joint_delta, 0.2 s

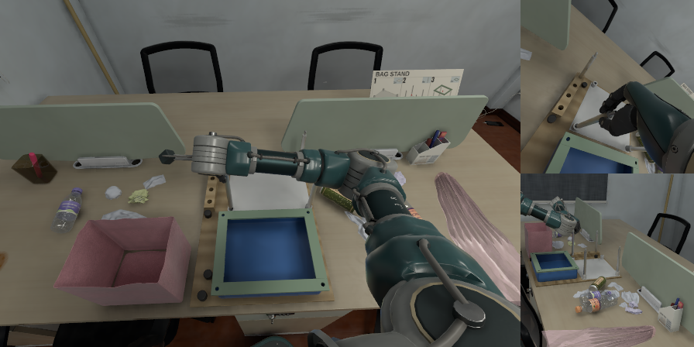R joints 60 37 -68 112 28 -102 86, 551 -110 975, 3 -3 -100, 90 -44 4, 8, tips 15 33 124, 23 53 125, 6 60 126, -10 41 62, -21 40 56. Torso joints 750. Base. Head -24 49. Camera 125 -35 1468, 60 -27 -76, -41 -91 0

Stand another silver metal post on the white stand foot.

R493493489489485507503492t500504499i500500500m500497499r500500500l500500500
